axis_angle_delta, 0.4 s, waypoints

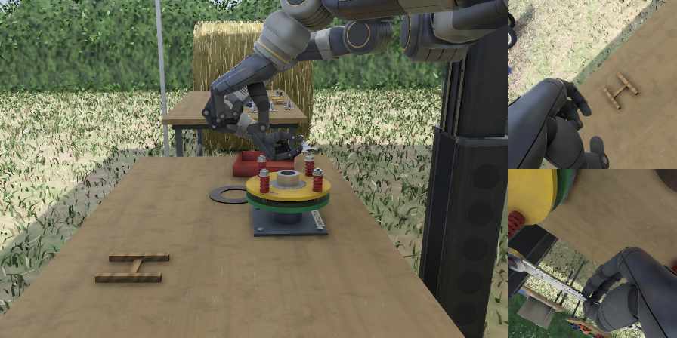R 256 -207 148, -98 10 15, -15 3 -99, 2, tips 12 37 122, 21 53 125, 4 55 125, -9 38 59, -21 38 55. L 426 271 273, 0 0 -100, -99 17 0, 17, tips 17 -24 107, 17 -70 108, 6 -43 74, -10 -40 66, -22 -39 60. Base. Camera 421 985 424, -3 -96 -28, -100 3 -1

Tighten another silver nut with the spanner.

right position: 2.0 -0.5 1.8; rotation: 0.43 -0.76 0.48 8.4; gripper: 0.0; thumb: -0.3 0.6 -0.2; index: -0.1 -1.2 -0.5; middle: 0.0 -0.1 0.0; ring: 0.0 0.0 0.0; little: 0.0 0.0 0.0
left position: 0.0 0.1 0.0; gripper: 1.8; thumb: 0.0 0.0 0.0; index: 0.0 0.0 0.0; middle: 0.0 0.0 0.0; ring: 0.0 0.0 0.0; little: 0.1 0.0 0.0
base: 0.0 0.0 0.0
